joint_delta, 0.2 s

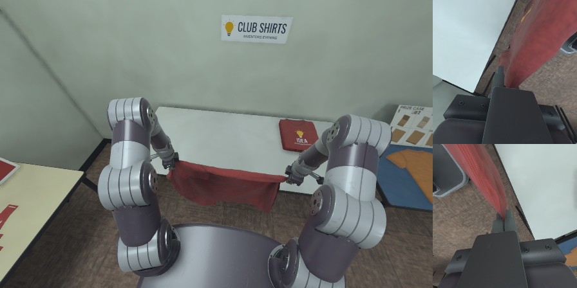R joints 16 35 22 105 1 10 -90, 441 -294 263, 14 -4 -99, 95 -27 14, 6. L joints 17 33 25 103 0 11 -90, 437 306 263, 13 4 -99, -94 -31 -14, 8. Torso joints 877. Base. Camera 19 11 989, 64 9 -77, 15 -99 0

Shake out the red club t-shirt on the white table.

R500494493507500507500498 L500490503501503507496498 T481 B500500500
